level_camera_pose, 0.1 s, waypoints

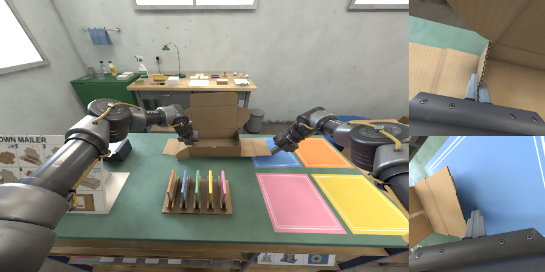R 373 539 538, -40 90 15, 90 42 -11, 0. L -74 536 622, 12 87 47, 99 -9 -10, 2. Base. Head 6 38. Camera 561, 0 62 79, 100 0 0
R593635385460590515590542489000 L482634405512587547599491490002 B500500500 E500500

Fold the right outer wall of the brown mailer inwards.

R588634386460590515590542489000 L482636406512589544599492491000 E502501
